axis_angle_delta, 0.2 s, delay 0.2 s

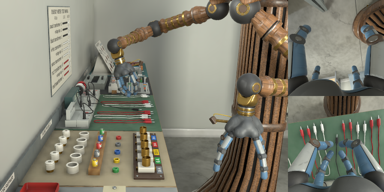R 558 -172 105, -36 5 -93, 75 62 -26, 32, tips 0 -26 179, 26 0 179, 0 26 179, -25 0 179. L 158 598 51, 0 0 -100, 45 -89 0, 195, tips 0 110 179, 110 0 179, 0 -110 179, -110 0 179. Base. Camera 550 1700 576, -3 -97 -25, -100 3 3

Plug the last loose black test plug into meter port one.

right position: -1.5 1.0 -0.7; rotation: 0.04 0.86 -0.52 0.8; thumb: 0.0 0.0 0.0; index: 0.0 0.0 0.0; middle: 0.0 0.0 0.0; ring: 0.0 0.0 0.0
left position: 0.0 0.0 0.0
base: 0.0 0.0 0.0
